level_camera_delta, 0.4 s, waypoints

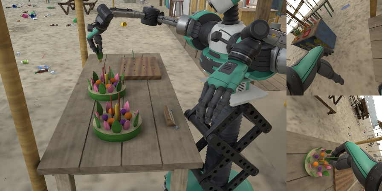R -229 361 1220, 20 96 19, -85 7 51, 3, tips 15 37 124, 23 55 125, 6 55 125, -10 42 59, -21 40 54. L 195 332 578, 1 100 0, 79 -1 61, 96, tips 15 12 123, 21 -106 124, 4 -106 125, -13 -107 122, -28 -104 102. Base. Camera 612, 0 45 89, 100 0 0

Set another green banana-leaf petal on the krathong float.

R500501503500500500497t500506498i500497499m500496498r500500500l501500501 L500499503500500500500 B498555560
